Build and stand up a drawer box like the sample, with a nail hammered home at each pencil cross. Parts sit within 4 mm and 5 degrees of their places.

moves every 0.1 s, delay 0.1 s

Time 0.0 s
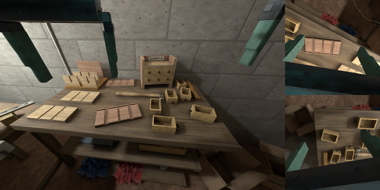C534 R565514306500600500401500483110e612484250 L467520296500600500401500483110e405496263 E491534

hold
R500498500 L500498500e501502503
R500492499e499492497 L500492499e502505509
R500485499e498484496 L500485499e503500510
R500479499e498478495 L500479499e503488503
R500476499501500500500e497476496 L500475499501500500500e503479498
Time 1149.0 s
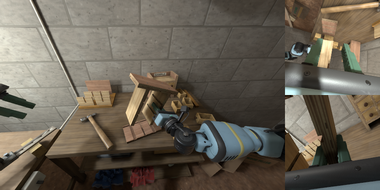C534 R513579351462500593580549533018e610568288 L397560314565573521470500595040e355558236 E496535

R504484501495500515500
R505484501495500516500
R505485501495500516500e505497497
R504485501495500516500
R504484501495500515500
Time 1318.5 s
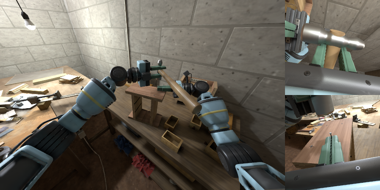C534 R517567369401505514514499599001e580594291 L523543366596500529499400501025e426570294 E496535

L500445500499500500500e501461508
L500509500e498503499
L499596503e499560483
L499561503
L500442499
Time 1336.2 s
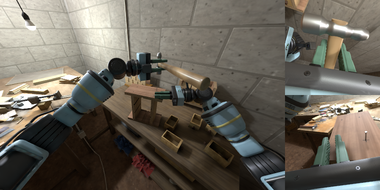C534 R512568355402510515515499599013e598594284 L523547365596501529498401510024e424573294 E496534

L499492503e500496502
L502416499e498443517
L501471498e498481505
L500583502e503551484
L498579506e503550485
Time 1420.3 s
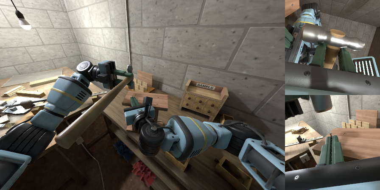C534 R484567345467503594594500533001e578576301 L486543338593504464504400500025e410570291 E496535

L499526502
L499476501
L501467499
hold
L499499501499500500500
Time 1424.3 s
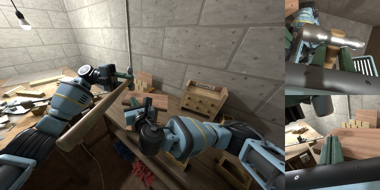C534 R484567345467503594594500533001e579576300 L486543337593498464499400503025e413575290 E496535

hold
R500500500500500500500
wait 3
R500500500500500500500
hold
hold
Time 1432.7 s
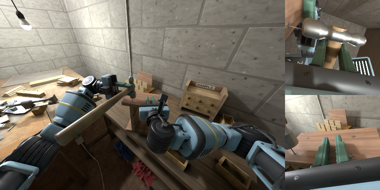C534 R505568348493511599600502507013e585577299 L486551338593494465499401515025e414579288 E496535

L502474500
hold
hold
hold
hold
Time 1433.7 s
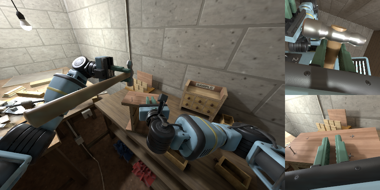C534 R505568348493511599600502507013e584577299 L485552337594502465506401510025e410579289 E496534

L499441502e503468513
L502427500e502458517
L502521498e498510497
L500590503e498548482
L497516504e500509498
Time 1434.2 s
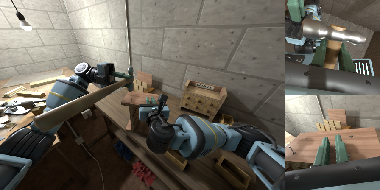C534 R505568348493511599600502507013e585577299 L484554336594500465504401511025e410580288 E496534

L500417502500501502500e504452517
L503456500e501474509
L503567500e498535486
L498576504
L497467503
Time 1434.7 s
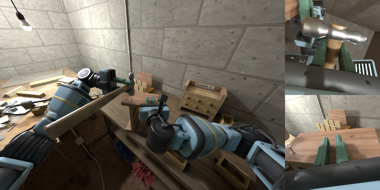C534 R505568348493511599600502507013e585577299 L485554336593500464504401510025e411580287 E496535

L501420501e502454516
L503496498e497497499
L501589502e496547481
L497538504e499523492
L498424502e503459515
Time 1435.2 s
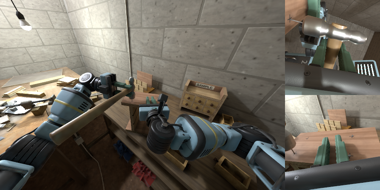C534 R505568348493511599600502507013e585577299 L485553336593500464504401510025e411579288 E496534

L503439501e502465512
L503545499e498523490
L499586503e497547482
L497491503e500496502
L501415501e503451518
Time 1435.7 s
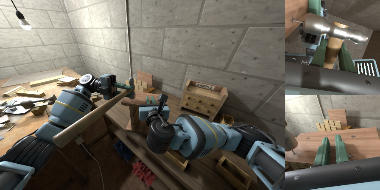C534 R505568348493511599600502507013e585577298 L485550336593500464505401511024e412577288 E496535

L503474499e500485505
L502583501e497544482
L497559504e498534488
L497443503e502470511
L502428501
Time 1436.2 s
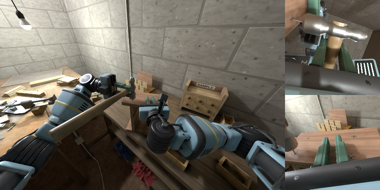C534 R505568348493511599600502507013e585577298 L484544337593501464505401511024e412574289 E496535

L503521499
L500592503e497549481
L497538503e497521491
L499468501e498482506
L502465501
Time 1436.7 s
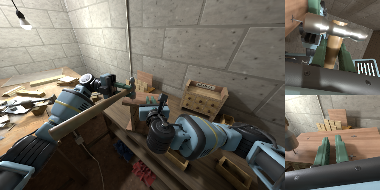C534 R505568348493511599600502507013e585577299 L485549336593501464506401511024e411577289 E496535

hold
hold
hold
hold
hold
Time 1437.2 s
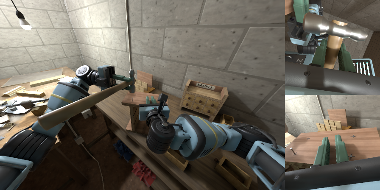C534 R505568348493511599600502507013e585577299 L484546336593502464506401510024e411575289 E496535

L501500501
L501500501
hold
hold
L497466499
L494447497501499499500
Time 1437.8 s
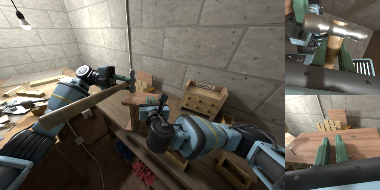C534 R505568348493511599600502507013e585577299 L484541336593502464506401511024e411573290 E496535

L496510498e493506496
L499597503e493550479
L499559504
L499443501
L502427500499500503500e502457517
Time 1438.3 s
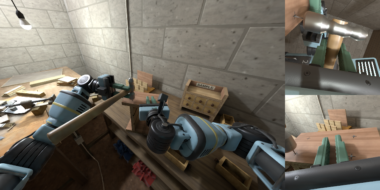C534 R505568348493511599600502507013e585577298 L483544335594501465504401510024e410576289 E496535

L503522499e497508495
L500590504e497547481
L497517504e500510497
L499417501e503453519
L503455500e500474510
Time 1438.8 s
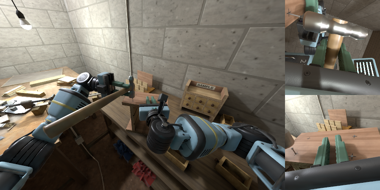C534 R505568348493511599600502507013e585577298 L483539335594501465505401510024e410573290 E496535

L503567500e498535486
L498575504
L497466503
L501420501e502453518
L503497498e498496500
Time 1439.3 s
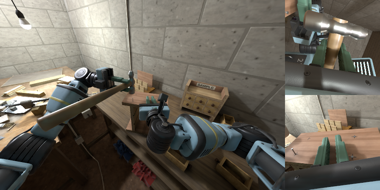C534 R505568348493511599600502507013e585577299 L483536335594502465506401509024e410571290 E496535

L501589502e497546481
L498540504e499522492
L498423502e503458518
L502440501e501465514
L503546499e499524490
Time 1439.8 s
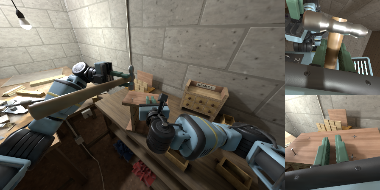C534 R505568348493511599600502507013e584577299 L483536335594503465507401508024e409570291 E496535

L499586503e498547482
L497489503e500495503
L500416501e502451520
L503474499e500485506
L502584501e499543482
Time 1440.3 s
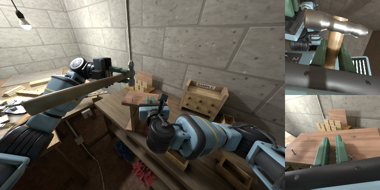C534 R505568348493511599600502507013e584577299 L483538335594504465507401508024e409572291 E496535

L498559504e499533488
L497443502e502470513
L502428501e501459517
L503523499e499511495
L500592503e499548481
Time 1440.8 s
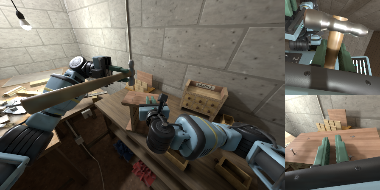C534 R505568348493511599600502507013e584577299 L483544336594503465507401508024e408575290 E496535

L497537503e500520492
L500469501e499482508
L503467501
L501486500
hold
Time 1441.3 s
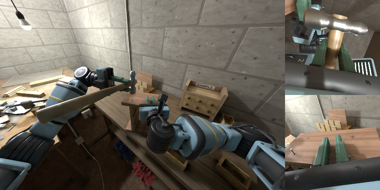C534 R505568348493511599600502507013e584577299 L483547335594502465506401510024e409577288 E496535

hold
hold
L497464499502501499500
L494444497503501499500
L496508498503500499500e495505496
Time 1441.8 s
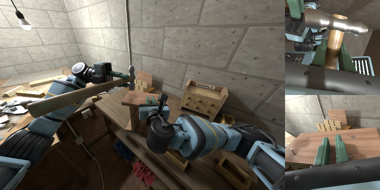C534 R505568348493511599600502507013e585577299 L482534334593502464505400507024e409570291 E496535

L499598502e494551478
L499560503e498533487
L499443501e502470513
L502425500
L502522499501500501500
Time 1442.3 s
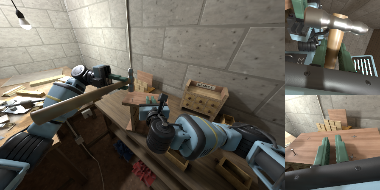C534 R505568348493511599600502507013e584577299 L481536334593503464505400505024e408571290 E496535

L499591504e498548481
L497517504e498508497
L499416501e502452519
L503455499e500473510
L503568501e498535485
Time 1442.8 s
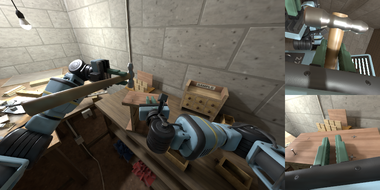C534 R505568348493511599600502507013e584577300 L481543334593504465506400505024e407572291 E496534

L498575505
L497468503
L502419500e502454519
L503498498e498497500
L501591502e497547480
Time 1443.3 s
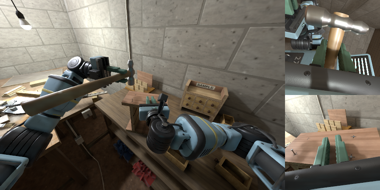C534 R505568348493511599600502507013e584577299 L481541334593504465506400505024e407574290 E496535

L497538504e499522492
L498425502e503460517
L503438500e501464514
L503546499e498524489
L499586504e498547481
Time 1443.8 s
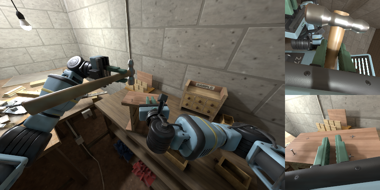C534 R505568348493511599600502507013e584577300 L481547334594503465506400505023e407578288 E496534

L497491503e501496502
L501415501e502451520
L503474499e499485506
L501584501e498543482
L497557504e499532487
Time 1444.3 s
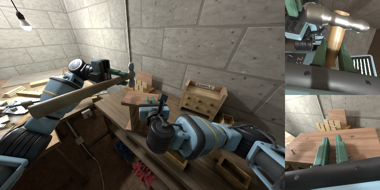C534 R505568348493511599600502507013e584577299 L481553334594503465505400506024e407581287 E496534

L498443502e502470513
L503427500
L503522499
L500592503e499549480
L497538504e498520491
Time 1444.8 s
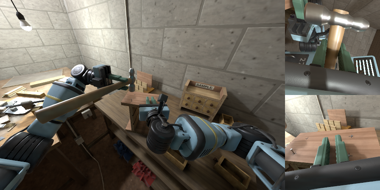C534 R505568348493511599600502507013e584577299 L481556334594501465503400507024e408583286 E496534

L499468501e498481508
L502465500
hold
L499500502
hold
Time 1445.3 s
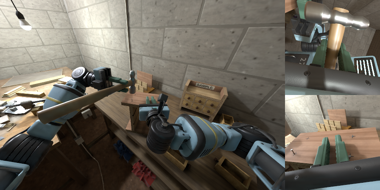C534 R505568348493511599600502507013e585577299 L481547334594502465505400506023e408578288 E496535

L501496502
L501486501
L499478501502499500500
L496475501506496500500
L494478500510492500500
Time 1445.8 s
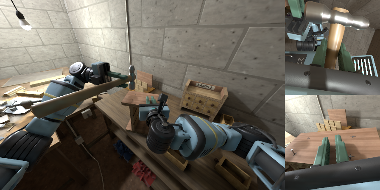C534 R505568348493511599600502507013e585577299 L481539334594504467505400503023e407574289 E496535

L493485500513490500500
L493492501515489500500e482500492
L492494502515489500500e481501491
L491494501515489500500
L491495501515489501500
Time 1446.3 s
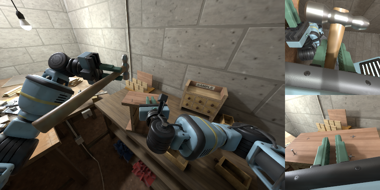C534 R505568348493511599600502507013e585577299 L477534334599511489508403477023e398574285 E496535

L492494501515489501500
L492493501515489500500
L491493501515489500500
L491493501515489501500
L491493501515489501500
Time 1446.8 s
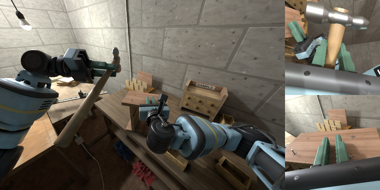C534 R505568348493511599600502507013e585577299 L472530334598513514518414453023e390576279 E496535

L491493501515490500500e485502488
L491493501515489500500e485502488
L491493501514489501500
L491493501515489501500
L490492501515489501500
